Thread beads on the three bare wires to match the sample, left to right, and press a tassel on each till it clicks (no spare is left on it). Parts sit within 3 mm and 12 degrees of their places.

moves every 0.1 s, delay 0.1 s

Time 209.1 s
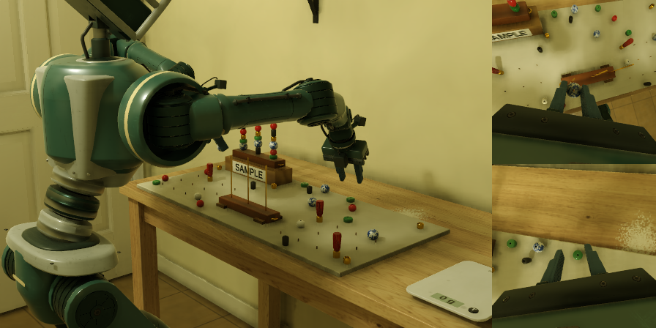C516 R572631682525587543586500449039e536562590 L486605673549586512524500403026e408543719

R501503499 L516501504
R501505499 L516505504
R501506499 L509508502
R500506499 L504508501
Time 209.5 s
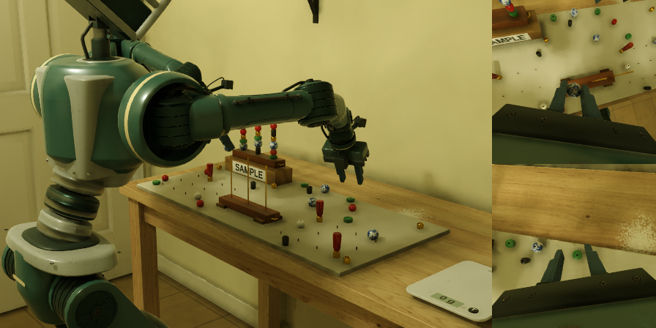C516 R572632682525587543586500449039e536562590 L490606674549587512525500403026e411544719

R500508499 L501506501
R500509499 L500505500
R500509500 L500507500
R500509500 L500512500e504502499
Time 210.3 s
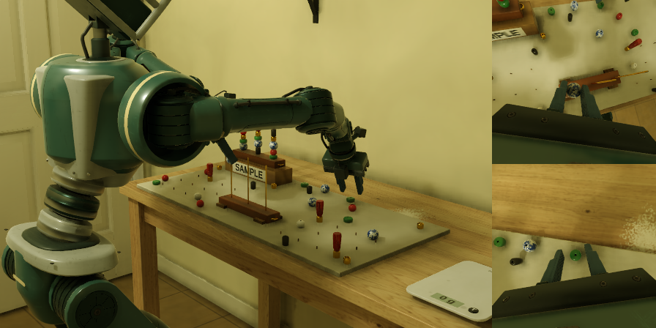C516 R572640682525587543586500449039e535567591 L492618675549587512525500403026e415551719

R500508501 L500541500e509524500
R500507500 L500537500e510520498
R500507500 L500529500e505517500
R500505500 L499518499
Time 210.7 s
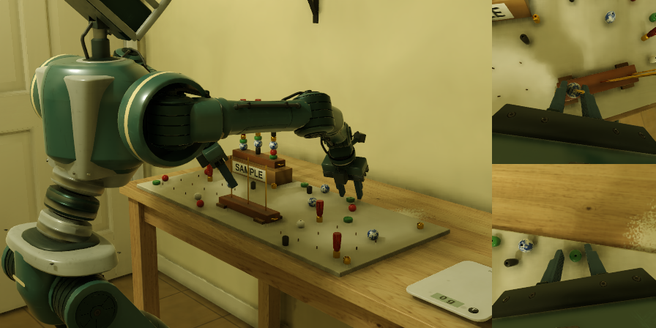C516 R572643682525587543586500449039e535569592 L492632675549587512525500403026e418558719

R499504500 L499510500
L500504500
hold
hold
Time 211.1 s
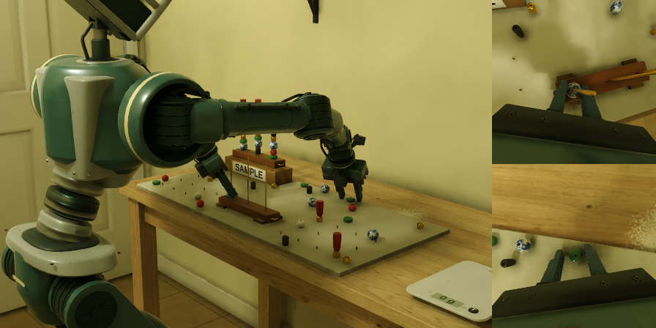C516 R572644682525587543586500449039e535570592 L491638675549586512525500403026e418562719

hold
R501501500500500500479 L500500500500500500517
hold
R500500500
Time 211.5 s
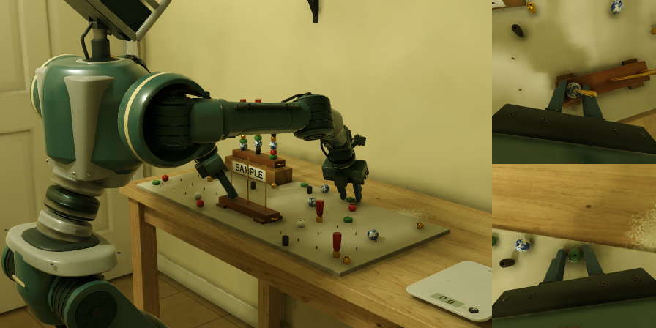C516 R572645682525587543586500449028e535570592 L492638675549586512525500403034e418562719

hold
hold
hold
R500497500 L498495500
R500491500 L494487500
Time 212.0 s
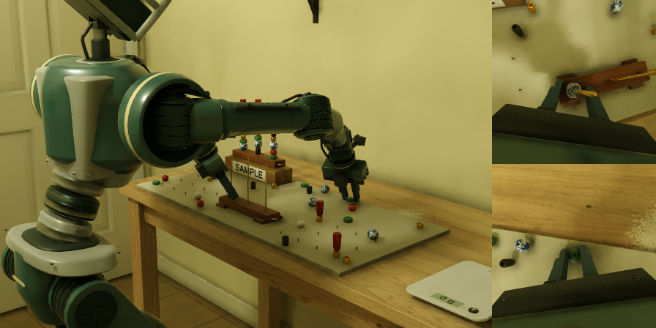C516 R572644682525587543586500449023e535570592 L491638675549587512525500403043e418562719

R494483499 L490478502500501500500
R485476498 L487472505500502500500e480479504
R473473496 L486470515500502500500
R463474494 L485472527500503500500
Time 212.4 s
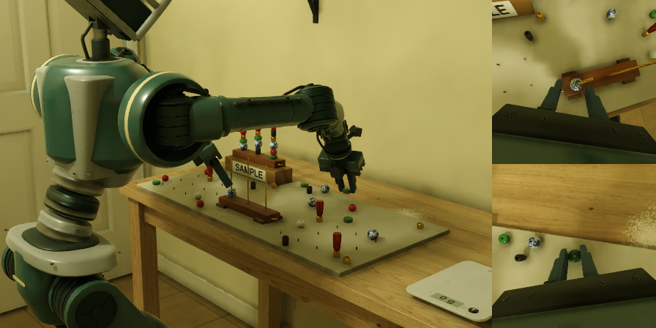C516 R566635681526586543586500449023e537561589 L486627677549586511522500403043e410555721

R454477493e501467490 L487480539500504501500
R449479493 L491490548501504501500
R446480492 L495499553501504500500
R445481492 L496505556500504500500
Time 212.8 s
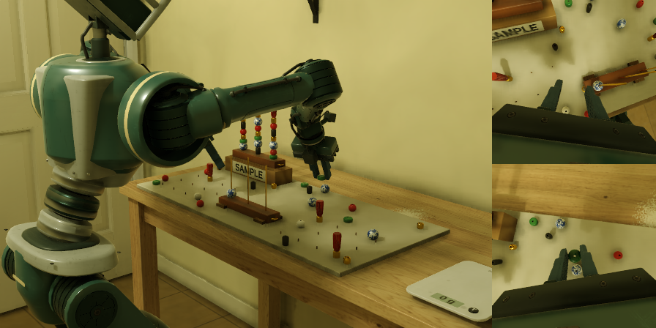C516 R549627679526586543586500449023e537551586 L482621693549587509518500402043e395552722

R444480492 L497508558500505500500e475505499
R443480493 L498509559500505500500e483503499
R444481493 L498509558501505500500
R445482493 L497509558501505501500
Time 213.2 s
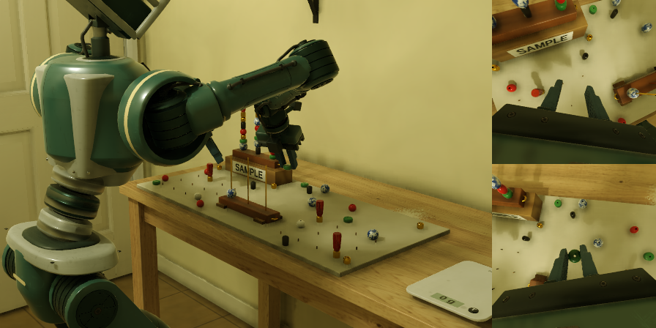C516 R523617675526586543586500449023e533540587 L482625719550586505510499401043e383555722

R446481493e485481512 L498509557501505501500
R448481493e483480514 L498508555500505500500
R452483493e484483514 L498508552500504500500
R457485494e485486514 L498508549501504500500
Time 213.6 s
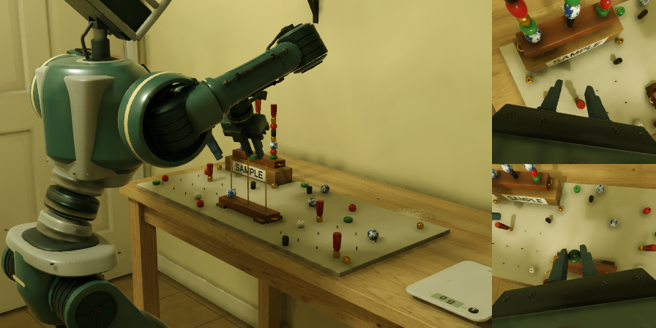C516 R504610672526586543586500449023e529534591 L481628740550587501504499400043e384558722

R464488495e486489512 L499511544501503500500
R471490496 L499511540501503500500
R481495497 L499511533
R491502499 L499512524500502500500
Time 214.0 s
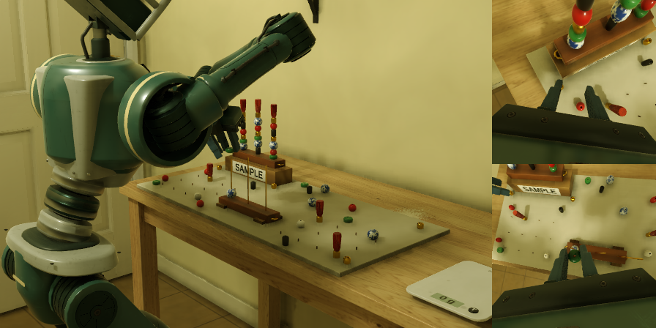C516 R490606670525587543586500450023e523529596 L480632758550587500500500400043e389562723

R498505500 L499510514
R500504500 L500505506
R500501500
hold
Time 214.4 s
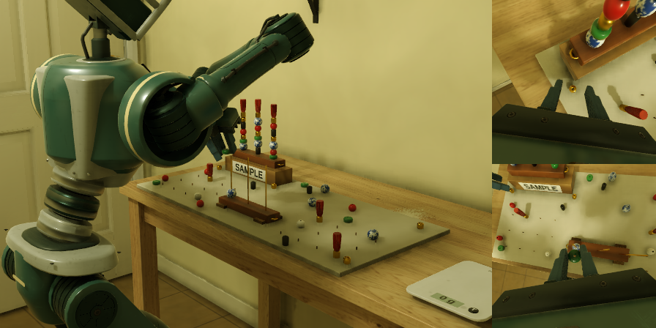C516 R489607670525587543586500450023e522529597 L480635763550587499499499400043e393566723

R500500500500501500500
hold
hold
R504500509 L501501500500500500489
R508501516 L502502499
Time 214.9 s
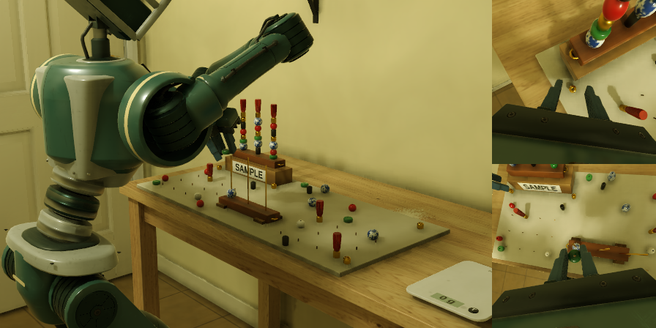C516 R489607670526587543586500449023e522529597 L480635763550587499499500400043e393566723

R508504515 L502504499
R504506508 L501505500
R501506504 L501505500
R500505502 L501506500
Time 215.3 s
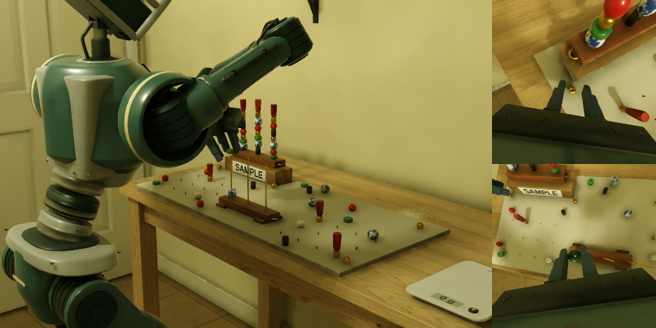C516 R491608675526587542586500449023e522531599 L481636763550587499499500400032e394566723

R500505500 L500506500
R500507500 L500506500
R500513500 L500506500
R500520500e500508506 L500507499
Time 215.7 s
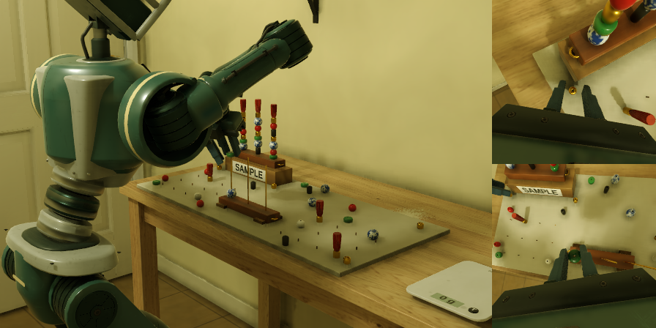C516 R491611676526587543586500449023e522533600 L481638763550587499499500400032e395568723

R500530500e500514509 L500507500
R500538500e500520512 L500506500
R500538500e501523511 L500505500
R500532500e500519509 L500504500
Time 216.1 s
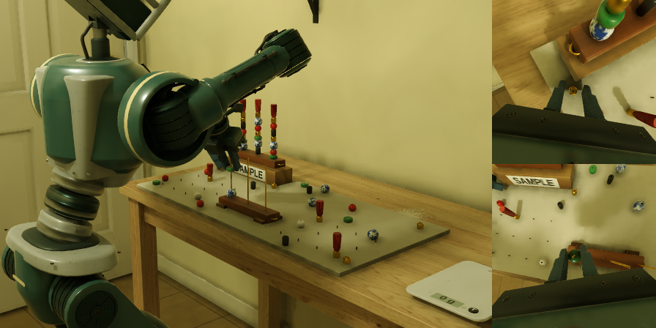C516 R491622676526587543586500449023e522539604 L481641763550587499499500400032e395569723

R500522499 L500504500
R500512500 L500503500
R500505500
hold
